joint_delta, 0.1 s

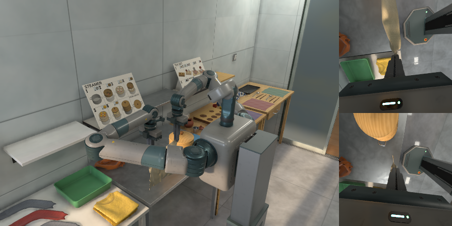R joints 114 31 -101 130 107 -78 5, 430 -99 311, 0 0 -100, -100 0 0, 2. L joints 95 37 -78 132 -78 99 7, 431 136 311, 1 0 -100, -100 0 -1, 2. Torso joints 761. Base. Camera -455 1052 1126, 58 -71 -40, -77 -64 1

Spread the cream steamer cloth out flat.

R498498502561490517562502 L495506500563508487556502 B500500500
